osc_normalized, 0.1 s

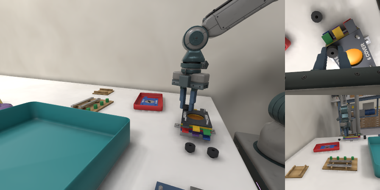R 394 34 60, -1 0 -100, -88 47 1, 23. Base. Camera 416 521 231, 28 -92 -28, -96 -29 2

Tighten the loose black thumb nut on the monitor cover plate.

[0.000, 0.000, 0.000, 0.000, 0.000, 0.000, 0.80, 0.000, 0.000, 0.000]
